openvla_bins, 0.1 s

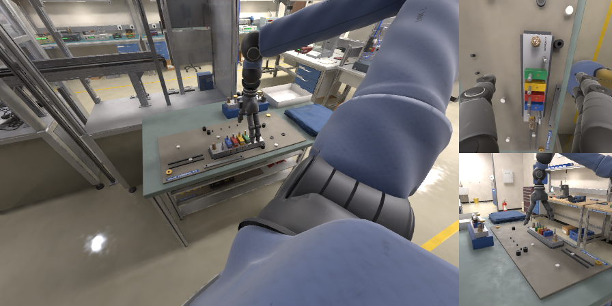R 89 -125 797, 0 72 70, 36 65 -67, 152, tips 0 -90 178, 15 89 179, -15 89 179. Base. Head -48 44. Camera 586, 0 -72 -70

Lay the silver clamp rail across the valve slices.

128 128 128 128 128 128 255 128 130 128 128 128 128 128 128 128 128 128 128 128 128
